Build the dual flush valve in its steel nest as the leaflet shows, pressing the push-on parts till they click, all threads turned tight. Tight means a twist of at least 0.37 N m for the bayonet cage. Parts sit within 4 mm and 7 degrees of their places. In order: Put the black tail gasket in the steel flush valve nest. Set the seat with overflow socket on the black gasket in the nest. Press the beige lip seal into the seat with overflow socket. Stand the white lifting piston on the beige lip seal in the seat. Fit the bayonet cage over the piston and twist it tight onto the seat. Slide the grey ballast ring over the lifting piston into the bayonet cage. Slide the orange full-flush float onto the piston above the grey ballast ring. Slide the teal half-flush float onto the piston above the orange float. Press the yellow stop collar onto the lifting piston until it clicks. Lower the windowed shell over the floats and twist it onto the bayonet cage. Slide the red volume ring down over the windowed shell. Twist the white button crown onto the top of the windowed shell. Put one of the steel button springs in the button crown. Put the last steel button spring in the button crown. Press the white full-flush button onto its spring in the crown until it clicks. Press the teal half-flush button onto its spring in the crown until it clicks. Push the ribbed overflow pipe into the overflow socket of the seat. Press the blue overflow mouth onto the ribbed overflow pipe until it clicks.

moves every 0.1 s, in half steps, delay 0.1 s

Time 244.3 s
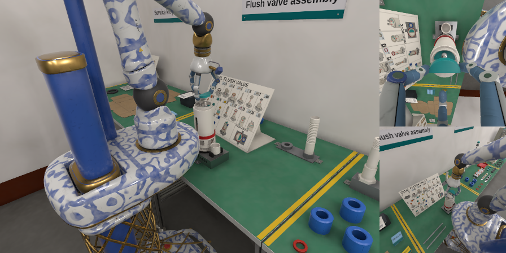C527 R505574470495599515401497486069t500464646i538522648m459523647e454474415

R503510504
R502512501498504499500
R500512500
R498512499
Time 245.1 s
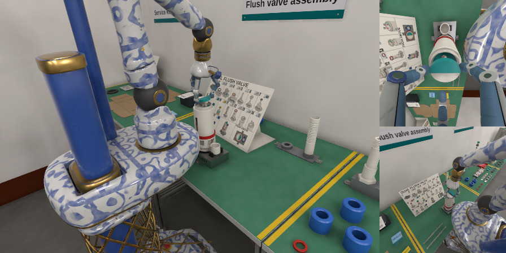C527 R506578471495599514400496491069t500464646i538522648m459523647e456474417

R500504500
hold
hold
hold
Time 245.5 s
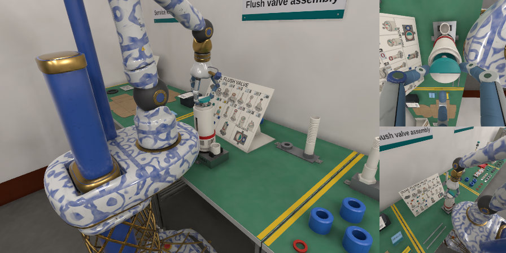C527 R506578471495599514401496491069t500464646i539522648m459523647e457474418

Rt500499500i490490498
Ri497496500
Ri501500500
R501498498t500502500i503501500m499501500
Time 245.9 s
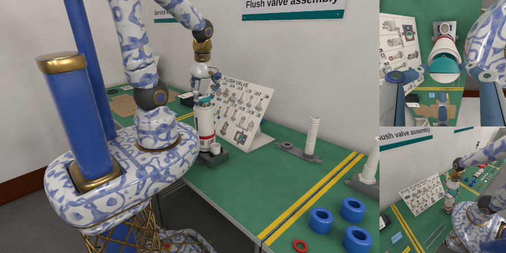C527 R506578471495599514401496491071t500460647i537522648m459523647e457474418

R500496500t500501500i503501500m498501500
R500494500t500499500i503501500m497502500
R500490500t500494500i504502500m496503500
R500484500t500492500i502501499m498502500
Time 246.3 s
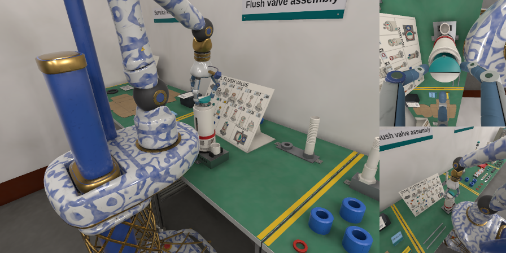C527 R506578471495599514400496491075t500460647i541524648m457524647e456474417

R500482500i500500499m500501500
R500484500i498499499m502499500
R500488500m503498500
R502492501m503498500
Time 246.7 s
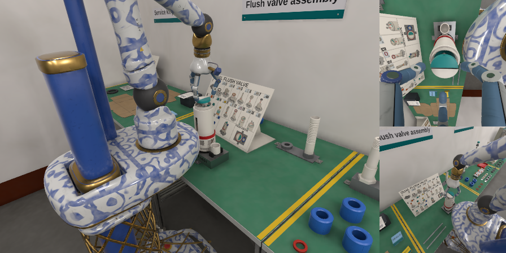C527 R506574471495599514400496491081t500453647i542524647m457525647e455474416

hold
hold
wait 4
Rt500521500i482490500m518489500
Rt500522504i487492504m512493505
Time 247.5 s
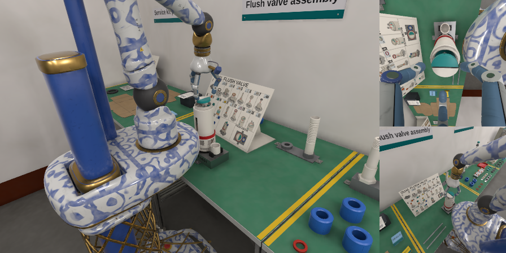C527 R506573471495599514400496491079t500453647i541524647m459524647e454474416

Rt500523503i486492504m513493504
Rt500524498i485491501m515491501
Ri481489497m519489497
Rt500512497i481490496m519489496
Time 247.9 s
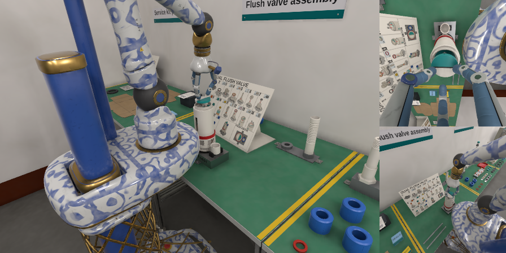C527 R506574471495599514400496491037t500480650i525514651m474515651e454474416

hold
hold
hold
hold
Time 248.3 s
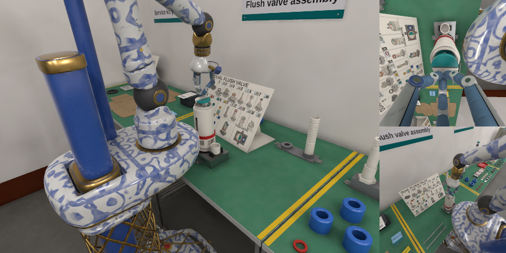C527 R506573471495599514400496491002t500492647i508505647m492505647e454474416

R503498495496500498500
R505498489492500498500
R507500486488500497500
R510504485487500496500
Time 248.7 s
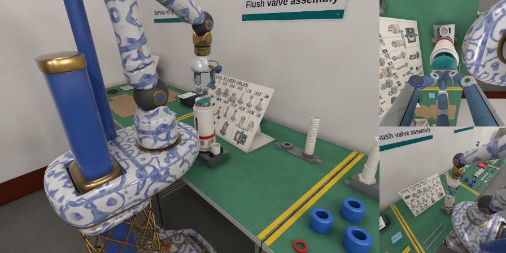C527 R506573469496599510400497491002t500492647i507505647m492505647e454474416

R510506485487500496500
R507508486488500497500
R505512489493500497500
R503518495
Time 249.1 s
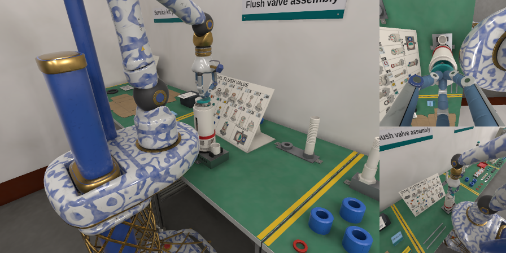C527 R508575466499600501400499491002t500492647i507505647m492505647e456474418

R501518498498500499500
R498514499
R500518500i499499499m502499499
R500520500
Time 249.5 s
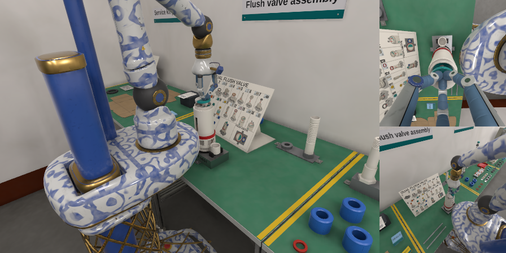C527 R509576465500600500400500491001t500492647i507504647m492504647e457473419

Rt500501499i499498499m503498499
Rt500502500i498497500m504498500
Rm504497500
Rt500502501i498496500
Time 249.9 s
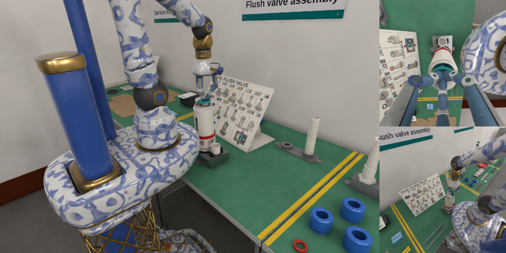C527 R509577465500600500400500491000t500492646i507504646m493504646e457474419

Rt500501500i499500500m499500500
R498516499t500500499i500500499m500500499
R498510499t500499499
R498498499t500498500i501501500m499501500
R503484499t500497500i502501500m498501500
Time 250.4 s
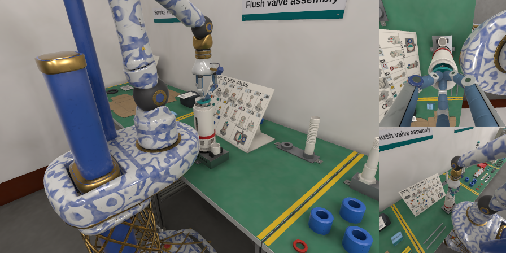C527 R509577465500600500400500491001t500492646i507504646m493504646e457474419

R521468497t500495500i504502500m496503500
R546462496t500490500i509505500m491505500
R582478491500504500500t500486501i513507501m487507501
R612500485500508500500t500483501i516509501m484509501
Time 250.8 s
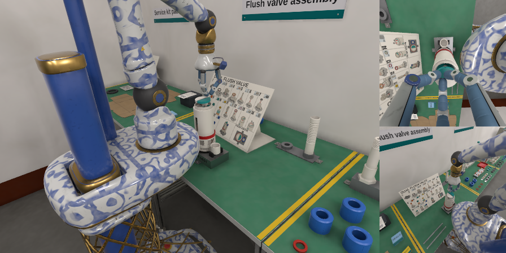C527 R513571465500600500400500491010t500486646i511506646m489507646e457474419

R628514484500514500500t500486500i514508500m486508500
R628520484500520500500
R626522483499524497500
R626522483499528497500m498501500
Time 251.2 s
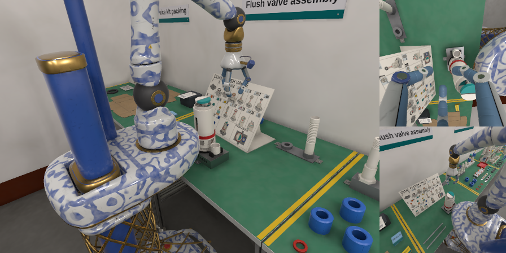C527 R538573462498600500400498501046t500469647i527515646m473515646e475474429

R625524485499530497500
R627524486499532497500
R625524485500532496500
R625526485500534496500
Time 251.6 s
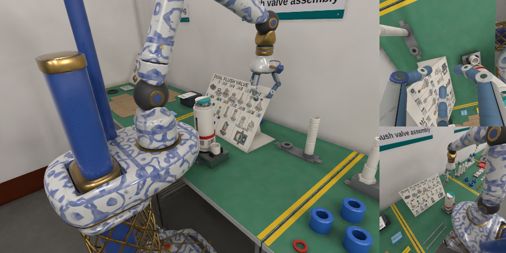C527 R564577458498600500402498522050t500467646i529517646m471516646e495480438

R627528486499532497500
R625530485501530498500
R623534484501528498500
R620536487502526496500
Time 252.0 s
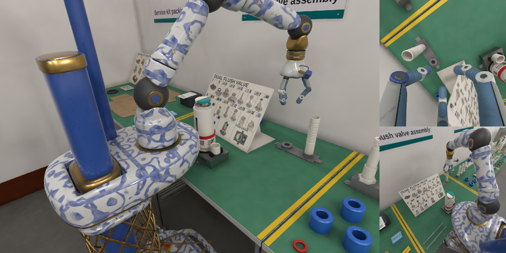C527 R591582455499600500410499543050t500467646i529517646m471516646e516494443

R600540491500518496500
R572540493499512497500
R542534496501508498500
R521528499
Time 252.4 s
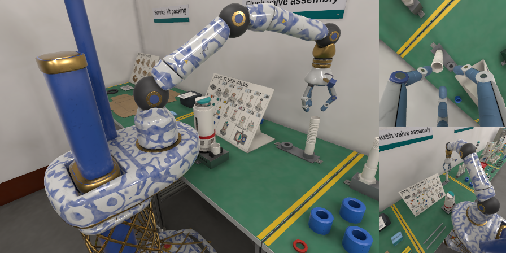C527 R612590452499600499417499556050t500467646i529517646m471516646e533513443

R504518500
R500508500
hold
hold
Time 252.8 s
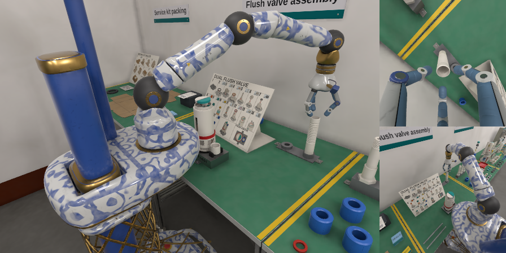C527 R614594452499600500418500557050t500467646i529517646m471516646e536516443

R499500502
hold
R500500500
hold
R500502500
R497508501
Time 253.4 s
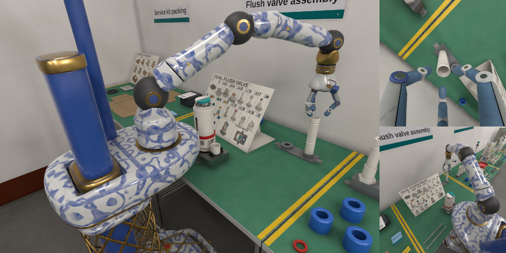C527 R614594452500600500418500557050t500467646i529517646m471516646e536516443

R496518500
R496530498
R498540499
R500538500
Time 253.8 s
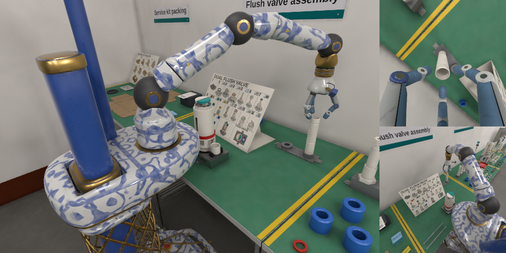C527 R614598452500600500418500557050t500467646i529517646m471516646e536517443

R500528500
R498518499
R500510500
hold
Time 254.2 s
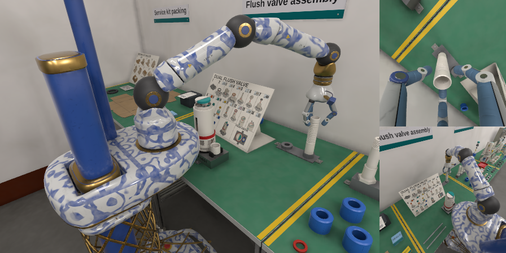C527 R614605452500600500418500557050t500467646i529517646m471516646e537519443

hold
hold
Rt500505500i496498500m504498500
hold
Rm504498500
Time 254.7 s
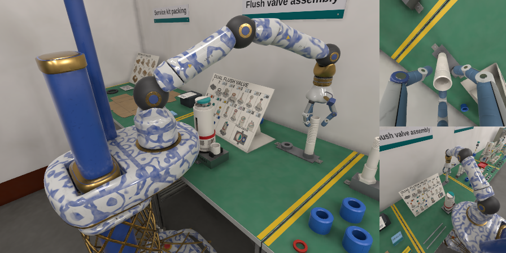C527 R614605452500600500418500557046t500470646i527516646m473516646e537519443

Rt500505500i496498500m504498500
Ri496498500m504498500
Rt500504500m504498500
Rt500504500i496498500m504498500
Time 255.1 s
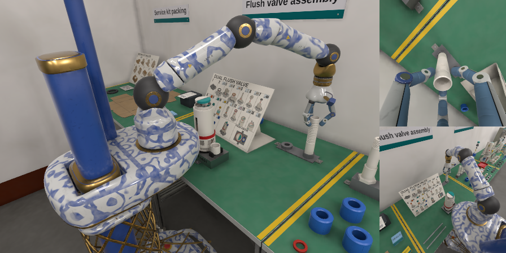C527 R614605452500600500418500557036t500475646i523513646m477513646e537519443

Rt500504500i496498500m504498500
Rt500504500i496498500m504498500
Rt500503499i497498499m504497499
Rt500508496i489493494m511493494
Rt500514493i482489490m518489490
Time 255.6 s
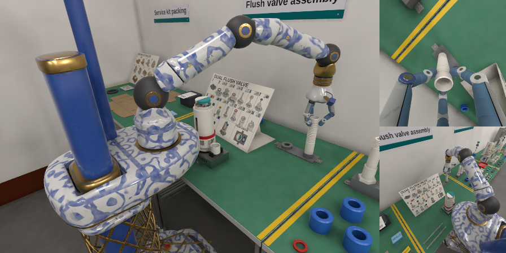C527 R614605452500600500418500557030t500478647i521512647m480512647e537519443

Rt500516492i481489489m520488488
Rt500515493m519489489
hold
hold
R498492499
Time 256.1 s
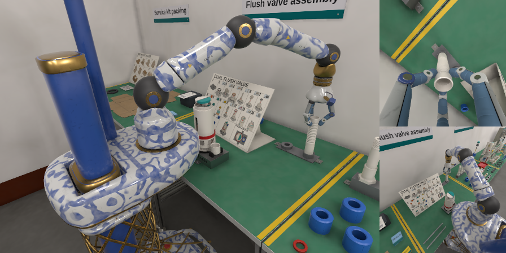C527 R614605452500600500418500557027t500479646i520511646m481511646e537519443

R500480500
R500464500
R496452498
R473442491500504500500
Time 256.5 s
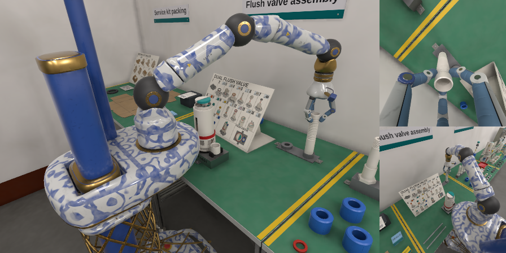C527 R614600452500600500418500557027t500479646i520511646m481511646e536518443

R445440485500506500500
R412448475500510500500
R387464467500512500500
R373476465499514502500
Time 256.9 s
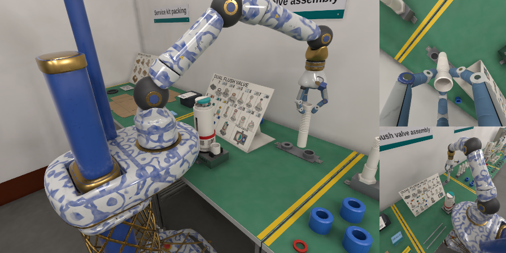C527 R600589448501600500421500561027t500479646i520511646m481511646e526503441

R369482463500516504500e402422486
R369488463500516504500
R373490465501516503500
R391494469499512502500
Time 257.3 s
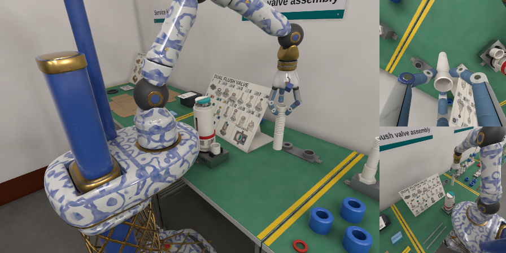C527 R573586441500600501428500570027t500479646i520511646m481511646e505485437

R412498475498508504500
R443502485
R467504491
R485502495499502502500
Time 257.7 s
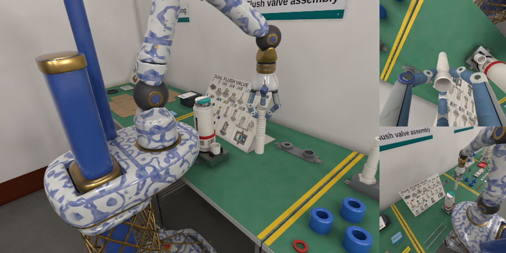C527 R556586436500600501432499573027t500479646i520511646m481511646e491478432

hold
hold
hold
B501504500
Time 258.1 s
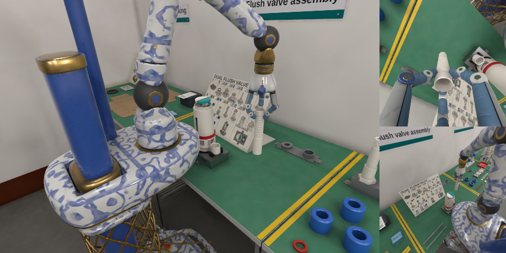C527 R555586436499600500432499574027t500479646i520511646m481511646e490477432

B502514500
B505527500
B507539499
B508546499
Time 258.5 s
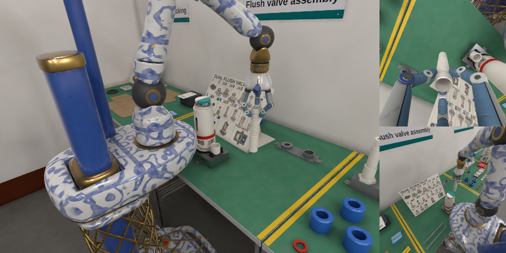C527 R552586442499600501433499574027t500479646i520511646m481511646e487478437

B508545499
B507539500
B505528500
B502514500
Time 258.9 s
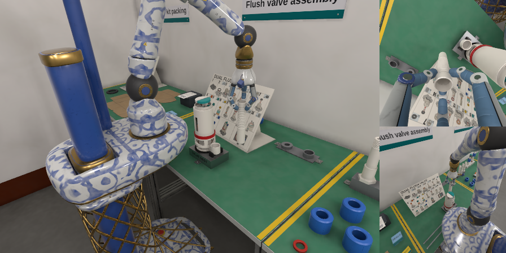C527 R543586459499600500433499574027t500479646i520511646m481511646e479478453

hold
hold
hold
hold
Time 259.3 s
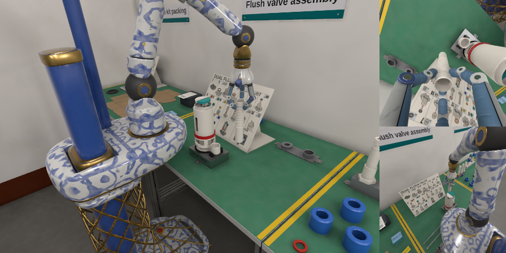C527 R542586460499600501433499574027t500479646i520511646m481511646e477478456

Ri481491491
hold
hold
R494488499
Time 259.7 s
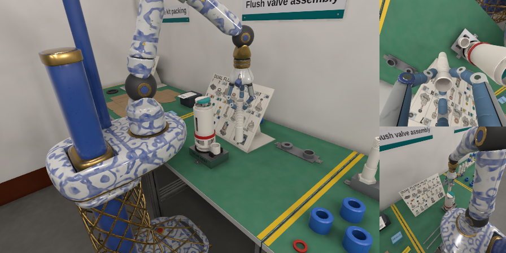C527 R542586460499600500433499574027t500479646i519512646m481511646e477478456

R485476495
R465464490500504500500
R447460486500506500500
R425466480502508501500
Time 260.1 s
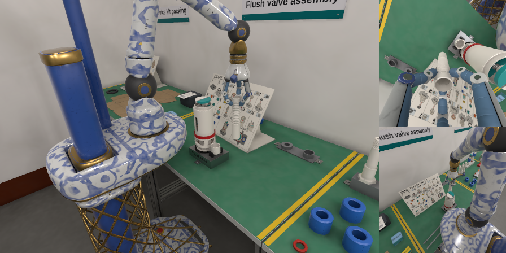C527 R537581459500600501434499575027t500479646i519512646m481511646e471476454

R410478474501510503500
R419500479499508502500
R441522485499506502500
R469530491
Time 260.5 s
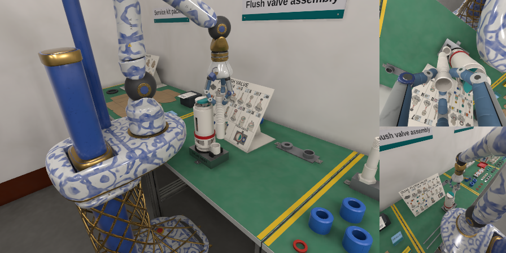C527 R521579454500600501438499579027t500479646i519512646m481511646e454473447

R488524497
R498516499
R500508500
hold
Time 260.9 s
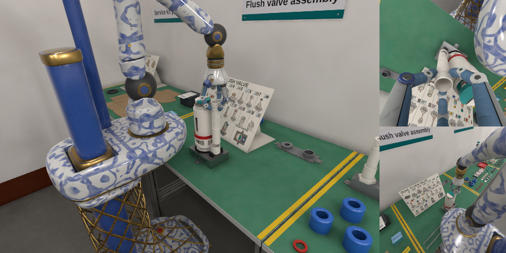C527 R518583454499600501439498579027t500479646i519512646m481511646e454473446

hold
hold
R498500504
R496502505
R493508505
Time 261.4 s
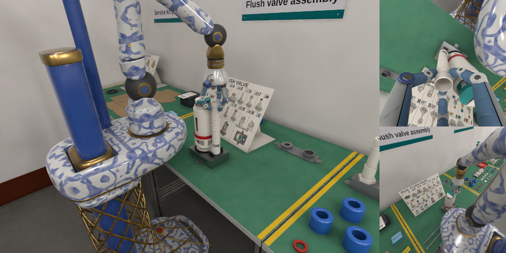C527 R518584454499600501439498579027t500479646i519512646m481511646e454473446

R494514504
R496516503
R499514502
R500510500
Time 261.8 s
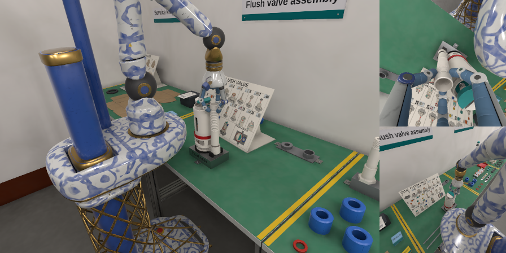C527 R517586455499600501439498579027t500479646i519512646m481511646e455473447

R501506498
hold
hold
hold
